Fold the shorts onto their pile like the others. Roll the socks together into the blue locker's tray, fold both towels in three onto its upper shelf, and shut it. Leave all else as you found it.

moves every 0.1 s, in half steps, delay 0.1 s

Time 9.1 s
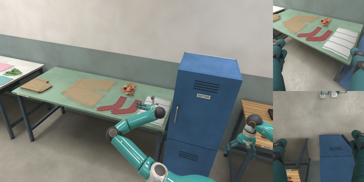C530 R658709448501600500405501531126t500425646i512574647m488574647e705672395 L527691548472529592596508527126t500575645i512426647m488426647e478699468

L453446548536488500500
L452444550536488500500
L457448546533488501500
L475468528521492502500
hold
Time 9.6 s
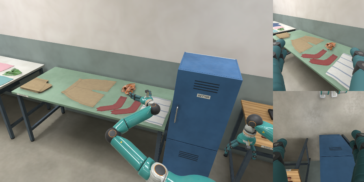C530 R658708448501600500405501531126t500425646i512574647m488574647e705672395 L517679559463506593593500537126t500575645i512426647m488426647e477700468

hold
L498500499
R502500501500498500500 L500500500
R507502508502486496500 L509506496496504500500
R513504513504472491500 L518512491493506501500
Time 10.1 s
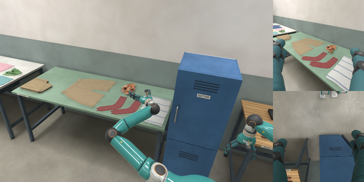C530 R659709449502600501403502524126t500425646i512574647m488574647e705672396 L518680558465507593594501535126t500575645i512426647m488426647e477700468

R517506515505466489500 L519512489491508500500
R517506515504466491500 L521514490492508498500
R519506516504468491500 L521514490492506498500
R518506518505466489500 L521514490491508500500
R518506518505466489500 L521512490491508500500
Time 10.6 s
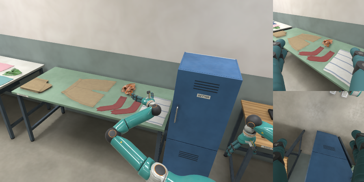C530 R664710453510599506401510495126t500425646i512574647m488574647e706673396 L523683556471513595596503529126t500575645i512426647m488426647e477700467

R517504515506466492500e510512503 L519514489491506500500
R517504515506466492500 L521514490491506500500
R519506516504466491500 L521512490491508500500
R519506516505466489500 L521512490492508498500
R519506516505468489500 L519514489492508498500
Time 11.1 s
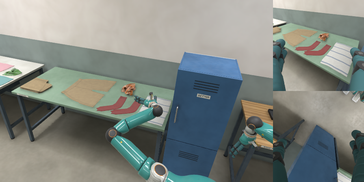C530 R669712458515598515409519464126t500425646i512574647m488574647e708676396 L529687553477521595597504522126t500575645i512426647m488426647e477700468

R519506516504468491500 L519514489491508500500
R519506516504466491500 L518514491491506500500
R519506516507466490500 L521514490491506500500
R517506515507468490500 L521512490493508501500
R517504515504466491500 L521512490491508500500
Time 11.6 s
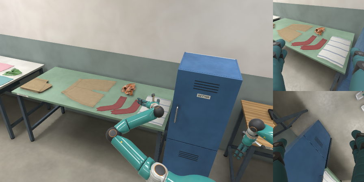C530 R674713463517595525426529439126t500425646i512574647m488574647e711678394 L534691550484528595599506515126t500575645i512426647m488426647e478700468

R519504516504466491500 L520514492492506498500
R521506517505466489500e516518495 L520514492492506498500
R519508516505466489500 L521514490491508500500
R517506515504468491500 L521512490491508500500
R519504516506468492500 L521514490491508500500
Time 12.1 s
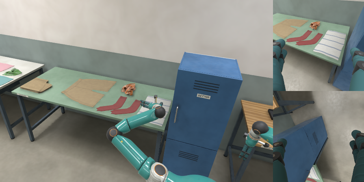C530 R678715467516593534452537421126t500425646i512574647m488574647e715682392 L540695548490536593599506508126t500575645i512426647m488426647e479700470

R519504516506466492500 L519514489491506500500
R519506516505466489500 L521514490491506500500
R513504518504468484500 L521514490491508500500
R509502518501470480500 L521514490491508500500e501492498
R504500520500470478500 L521516490491508500500e504494502
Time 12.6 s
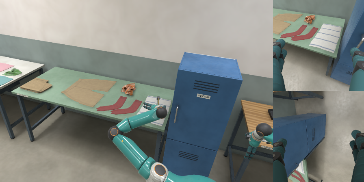C530 R683716472515590542484544412126t500425646i512574647m488574647e717684390 L546699545496543590600507501126t500575645i512426647m488426647e480699471

R506500519498470477500 L521514490492508498500
R506500519498470477500 L522516491491508500500
R506500519500468478500 L522516491491508500500
R506500519502470479500 L521514488491508500500
R506500519500470478500e500504509 L521514488491508500500
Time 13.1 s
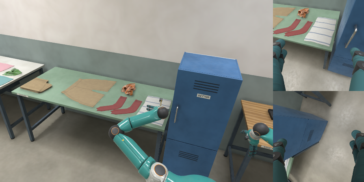C530 R684716478521586547520543412126t500425646i512574647m488574647e716683392 L552703542503551586600506493126t500575645i512426647m488426647e482699473

R504500518500470478500e502506510 L522514491491508500500
R505500521501470476500 L522514491489508499500
R506500519501470476500 L521514490489508499500
R506502519500468478500 L521514488491508500500
R506502519500468478500 L523516489492508498500
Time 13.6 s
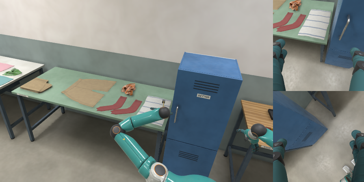C530 R686716483524581553553535423126t500425646i512574647m488574647e716684394 L558707539510558581599505485126t500575645i512426647m488426647e484699475

R508500520500470478500 L522516491491508500500
R506500519500470478500 L521516490491508500500
R506500519500470478500 L521514490491508500500
R506500519500470478500 L523514489491508500500
R507500517500470478500 L522514491491508500500
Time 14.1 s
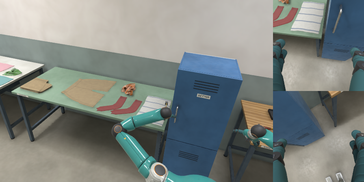C530 R687716488525576560579520442126t500425646i512574647m488574647e716685394 L564711536516564575597503477126t500575645i512426647m488426647e486699477

R509500518500470478500 L521514490491508500500
R508500520500470478500 L521514488489508499500
R506500519500470478500 L523514489489506499500
R507500517502470479500 L520514492492506498500
R505502512500482487500 L512510495496504500500
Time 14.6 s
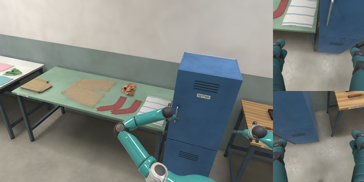C530 R690716494522571567595501469126t500425646i512574647m488574647e717686393 L570716533521571567595500470126t500575645i512426647m488426647e489700480

hold
R497500501500500500500
hold
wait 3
B500501500
B500503500
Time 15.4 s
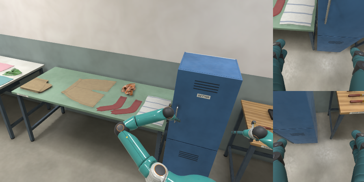C530 R689716494522571567595500470126t500425646i512574647m488574647e717686393 L571716533521571567595500470126t500575645i512426647m488426647e489700480

R500500500 L500500500 B501505500
B501507500
B501508500
B501510500
B502511500
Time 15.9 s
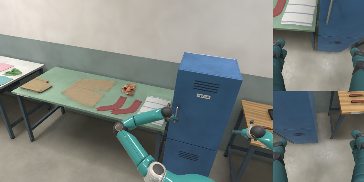C530 R686716496522571567595500470126t500425646i512574647m488574647e714686395 L567716534521571567595500470126t500575645i512426647m488426647e485700482

B502513500
B502514500
B502516500
B502517500
B502519500
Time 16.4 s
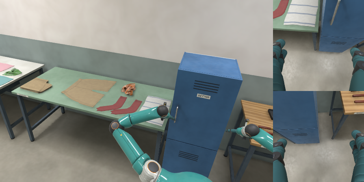C530 R679716499522571567595500470126t500425646i512574647m488574647e706686398 L561716538521571567595500470126t500575645i512426647m488426647e478700485

B503520500
B503522500
B503523499
B503524499
B503526500
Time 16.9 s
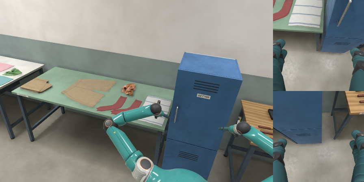C530 R668716504522571567595500469126t500425646i512574647m488574647e695686403 L549716543521571567595500470126t500575645i512426647m488426647e467700491

B504527500
B504528500
B504530500
B504530500
B504531500
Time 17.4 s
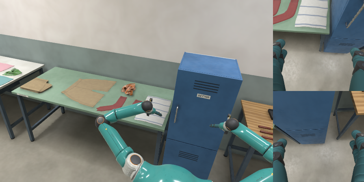C530 R653716511522571567595500469126t500425646i512574647m488574647e681686410 L535716550521571567595500470126t500575645i512426647m488426647e453700498

B504533500
B504534500
B505534500
B505535500
B505536499
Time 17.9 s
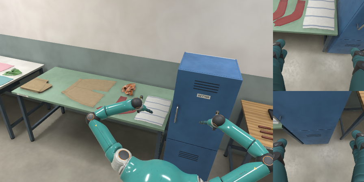C530 R638716518522571567595500469126t500425646i512574647m488574647e664686418 L519716557521571567595500470126t500575645i512426647m488426647e436700506

B505537499
B505537500
B505538500
B505539500
B505539500
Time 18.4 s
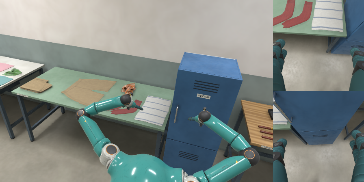C530 R618716528522571567595500469126t500425646i512574647m488574647e645686427 L499716567521571567595500470126t500575645i512426647m488426647e417700515

B505540500
B505540499
B505540499
B506541500
B506541500
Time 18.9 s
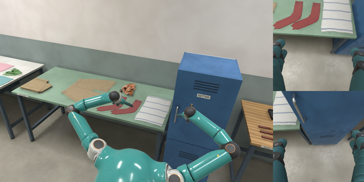C530 R598716537522571567595500469126t500425646i512574647m488574647e625686436 L479716576521571567595500470126t500575645i512426647m488426647e397700524

B505541500
B505541500
B505541500
B506541500
B506540500
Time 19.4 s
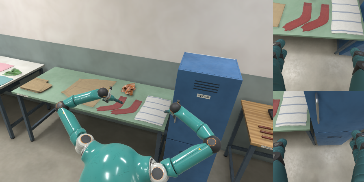C530 R579716546522571567595500469126t500425646i512574647m488574647e605686446 L461716585521571567595500470126t500575645i512426647m488426647e377700534

B505540500
B505540499
B505540499
B505540500
B505540500
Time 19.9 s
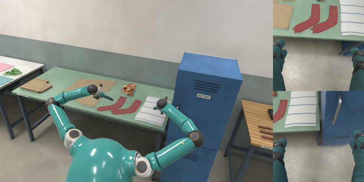C530 R558716556522571567595500469126t500425646i512574647m488574647e585686455 L439716596521571567595500469126t500575645i512426647m488426647e357700544

B506539500
B505538500
B505537500
B505537499
B505536500
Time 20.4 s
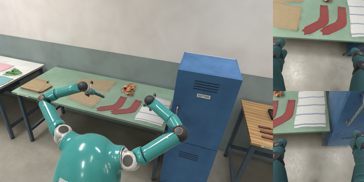C530 R539716565522571567595500469126t500425646i512574647m488574647e566686464 L420716605522571567595500469126t500575645i512426647m488426647e338700553

B505535500
B504534500
B504533500
B504532500
B504531499
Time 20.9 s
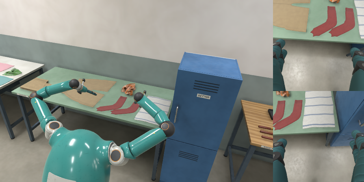C530 R523716572522571567595500469126t500425646i512574647m488574647e549686472 L405716612522571567595500469126t500575645i512426647m488426647e321700561

B504530499
B504529500
B504528500
B504527500
B503526500
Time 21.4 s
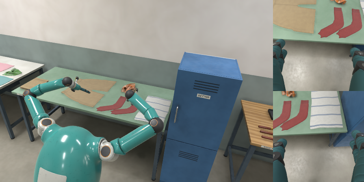C530 R509716579522571567595500469126t500425646i512574647m488574647e535686479 L391716619522571567595500469126t500575645i512426647m488426647e307700568

B503524500
B503522500
B503521500
B503520500
B502518500
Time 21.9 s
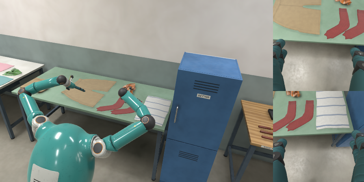C530 R497716585522571567595500469126t500425646i512574647m488574647e524686484 L379716625522571567595500469126t500575645i512426647m488426647e296700573

B502517500
B502515500
B502514500
B502512500
B502511500
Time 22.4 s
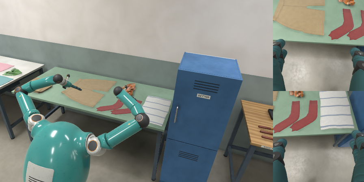C530 R489716589522571567595500469126t500425646i512574647m488574647e517686488 L371716629522571567595500469126t500575645i512426647m488426647e289700577

B501509500
B501507500
B501506500
B500505500
hold
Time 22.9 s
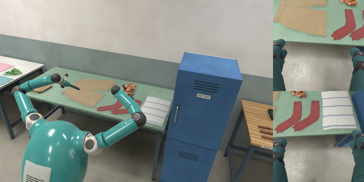C530 R486716591522571567595500469126t500425646i512574647m488574647e513686489 L368716631522571567595500469126t500575645i512426647m488426647e285700579

hold
B501501500
B503504500
R499500502 B506507500
B508509500
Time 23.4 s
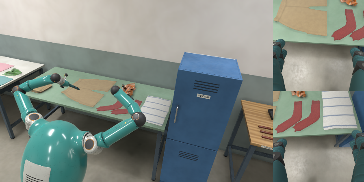C530 R485716591522571567595500469126t500425646i512574647m488574647e512686491 L367716631522571567595500469126t500575645i512426647m488426647e284700580

B509511500
B511514499
B513517499
B515519500
B517521501
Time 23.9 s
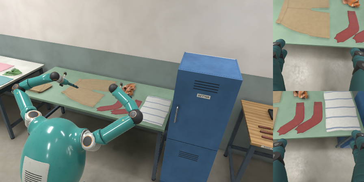C530 R479716601522571567595500469126t500425646i512574647m488574647e506686499 L361716641522571567595500469126t500575645i512426647m488426647e279700589

B519523500
B520525500
B521527500
B523529500
B525531500
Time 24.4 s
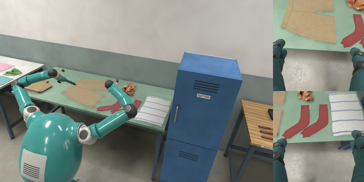C530 R471716614522571567595500469126t500425646i512574647m488574647e496686515 L352716654522571567595500469126t500575645i512426647m488426647e269700604

B526532500
B527533500
B529535500
B529536500
B530537500
